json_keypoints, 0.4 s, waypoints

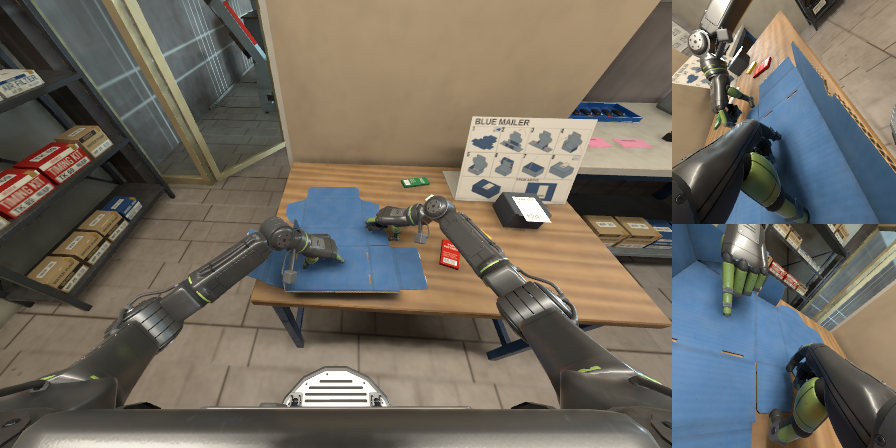R 563 -150 11, 8 17 -98, 42 89 19, 39, tips 14 9 114, 15 83 115, 6 44 74, -10 40 66, -22 39 60. L 450 34 12, 15 2 -99, -16 99 -1, 74, tips 14 15 122, 15 -104 124, 6 -44 74, -10 -40 66, -22 -39 60. Base. Head 0 50. Camera 96 -2 623, 64 0 -77, 0 -100 0
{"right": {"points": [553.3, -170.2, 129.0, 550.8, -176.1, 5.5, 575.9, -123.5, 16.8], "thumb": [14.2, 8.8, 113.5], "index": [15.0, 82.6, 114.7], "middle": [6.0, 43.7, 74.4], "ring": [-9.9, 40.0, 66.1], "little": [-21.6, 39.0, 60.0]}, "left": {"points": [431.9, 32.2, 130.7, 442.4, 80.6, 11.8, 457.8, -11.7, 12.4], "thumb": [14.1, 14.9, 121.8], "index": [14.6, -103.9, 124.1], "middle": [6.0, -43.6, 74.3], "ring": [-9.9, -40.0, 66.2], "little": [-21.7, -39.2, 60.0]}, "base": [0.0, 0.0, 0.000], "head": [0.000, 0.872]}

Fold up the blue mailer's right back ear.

{"right": {"points": [552.9, -171.0, 131.0, 551.1, -173.9, 7.9, 574.5, -124.9, 18.9], "thumb": [16.2, 13.3, 112.5], "index": [15.0, 83.4, 115.2], "middle": [6.0, 43.7, 74.5], "ring": [-9.9, 40.0, 66.2], "little": [-21.3, 39.0, 59.2]}, "left": {"points": [432.5, 33.5, 119.7, 442.6, 75.6, 1.1, 455.7, -1.9, 0.7], "thumb": [17.7, 8.3, 124.0], "index": [16.5, -107.9, 123.2], "middle": [6.0, -43.6, 75.1], "ring": [-9.9, -40.0, 66.9], "little": [-21.4, -39.3, 60.3]}, "base": [0.1, 0.0, 0.000]}
